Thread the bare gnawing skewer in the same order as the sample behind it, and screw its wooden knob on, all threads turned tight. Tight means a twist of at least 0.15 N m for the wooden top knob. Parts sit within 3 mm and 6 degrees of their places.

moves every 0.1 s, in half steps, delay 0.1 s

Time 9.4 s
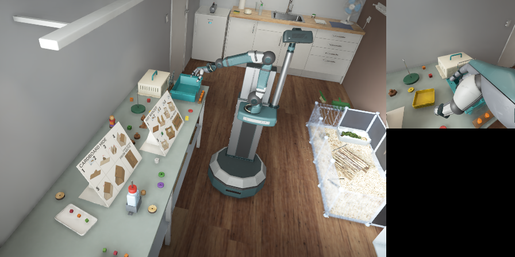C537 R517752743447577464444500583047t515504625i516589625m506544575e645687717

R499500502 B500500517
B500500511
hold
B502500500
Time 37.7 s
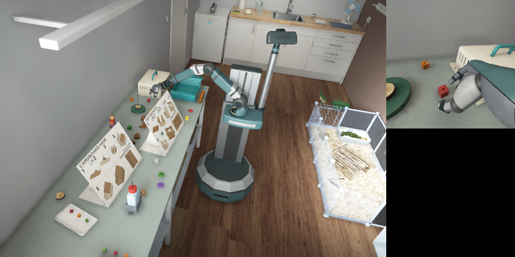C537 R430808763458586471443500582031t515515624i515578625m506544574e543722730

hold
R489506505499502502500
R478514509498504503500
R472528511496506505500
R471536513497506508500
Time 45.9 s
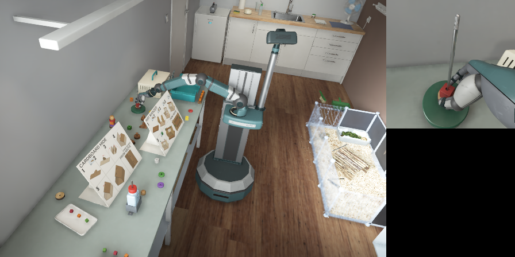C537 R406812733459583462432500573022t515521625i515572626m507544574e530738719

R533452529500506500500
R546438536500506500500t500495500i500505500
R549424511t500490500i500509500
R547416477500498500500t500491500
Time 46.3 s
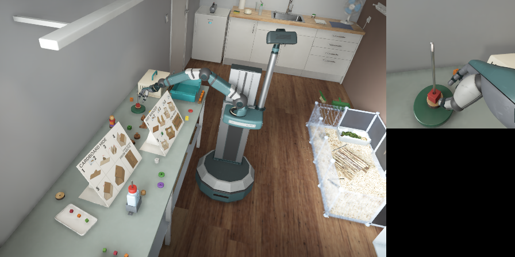C537 R415799738458583463434500575028t515517625i515577626m507544574e538725720

R542416449500494500500i500505500
R539420437501490498500
R535424429501490498500
R534426423500488497500
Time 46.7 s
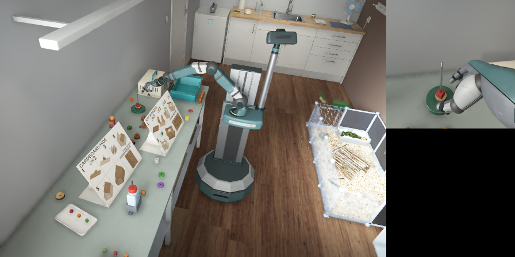C537 R423782725460583461430499571036t515512625i515582626m507544574e549711714

R535430422500488497500
R534432420500488500500
R533434418500486500500
R534436416501486498500
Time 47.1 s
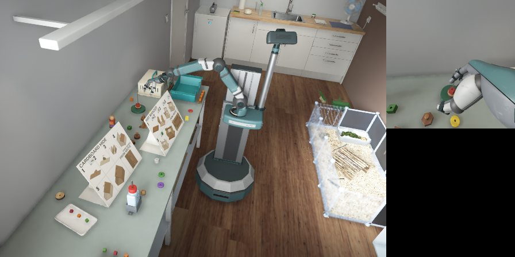C537 R431766708464583458424499564036t515512625i515582626m507544574e559702708

R535440412500486497500
R536444410501484498500
R538450408501484498500
R538454404500484500500
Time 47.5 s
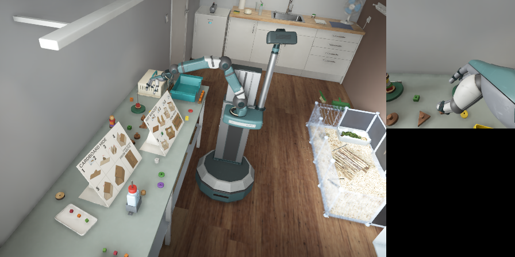C537 R439754690469584455417500555036t515512625i515582626m507544574e568697704

R538460401500482500500
R539464400501482498500
R540474398501480498500
R540482398500480500500
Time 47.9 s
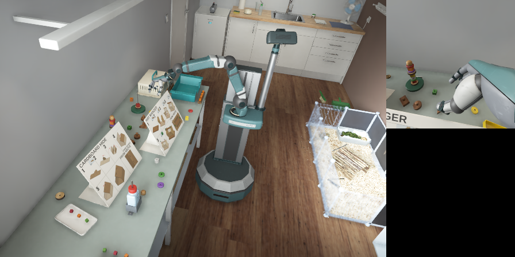C537 R448747669476584452410499543036t515512625i515582626m507544574e574694699

R540492395501480498500
R541500394501480498500
R538510394500480500500
R537518396500480500500
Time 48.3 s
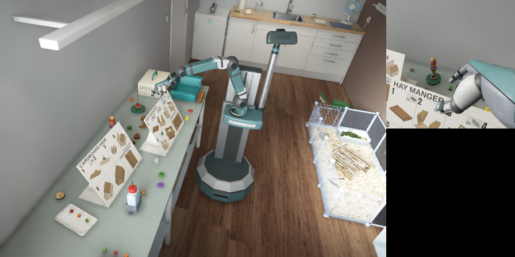C537 R456747647484585449404499529036t515512625i515582626m507544574e577693695

R536528397500480500500
R535536399500482500500
R533544400501482498500
R532550402501482498500
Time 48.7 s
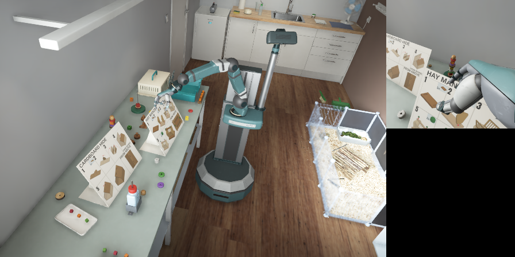C537 R464754625492585448401500515036t515512625i515582626m507544574e575695689

R530554405500484500500
R528558409500484500500
R525564412500484500500
R524568413500486500500
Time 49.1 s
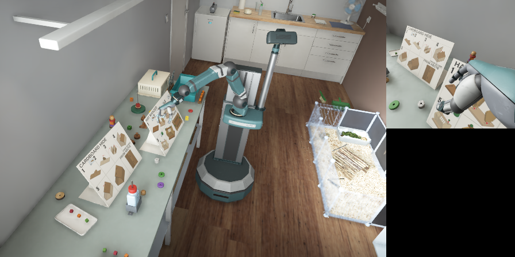C537 R470767606499586448400500503036t515512625i515582626m507544574e570699681

R523568418500486500500
R522570419500486500500
R519574420500488500500
R518576421500488500500
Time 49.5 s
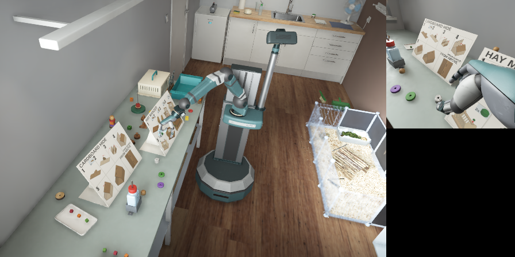C537 R474783588504586449400500492036t515512625i515582626m507544574e565707671

R518578424499488502500
R516578427499490502500
R514578433500492500500
R514574441500492500500
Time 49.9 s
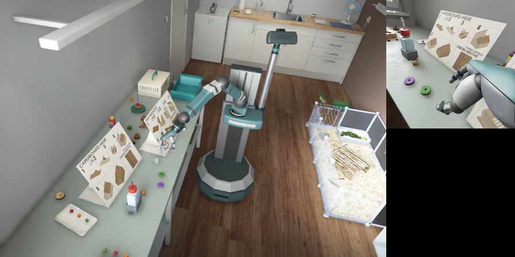C537 R478800572508586450401500484036t515512625i515582626m507544574e559718660

R511558458
R505540476497498500500
R502520491
R501506498500500500500
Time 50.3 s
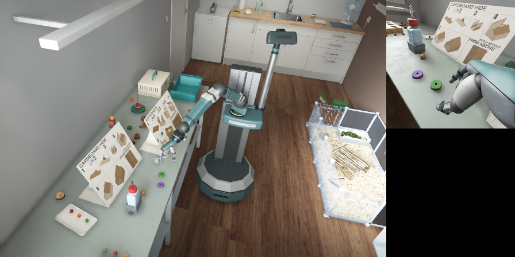C537 R479810566509586449402500482036t515512625i515582626m507544574e557724655

hold
R500498500
R500500497
R494504488
R486510475500498500500
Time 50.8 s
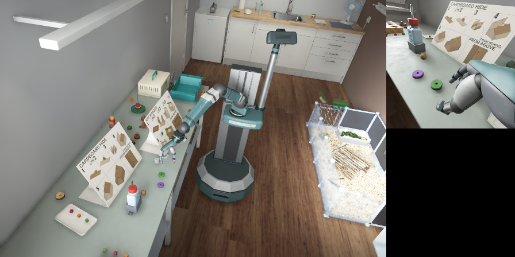C537 R479810565509586449402500482036t515512625i515582626m507544574e557726655

R475518459
R469526447500498500500
R471536449
R478540459499498502500
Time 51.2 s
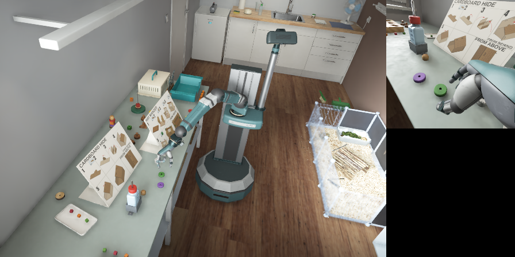C537 R474814556510586450402500480036t515512625i515582626m507544574e552740649

R487538478
R493530492
R498516499
hold
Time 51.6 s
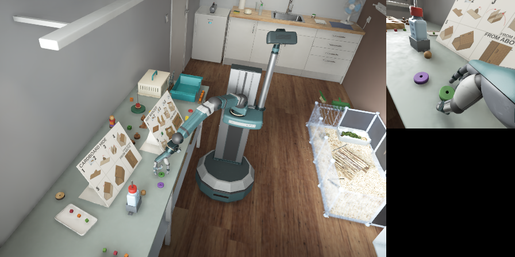C537 R471822552510586450402500480036t515512625i515582626m507544574e551748646

R500500500
Rt500507500i500494500
Rt500513500i500488500
Rt500513500i500488500
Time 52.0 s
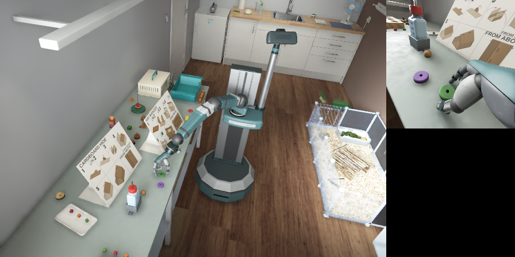C537 R471822552510586450402500480027t515518625i515576626m507544574e551748646

Rt500508500i500492500
Rt500503499i500495499
Rt500507498i501490498m500500497
Rt501512497i502487497
Rm500500497
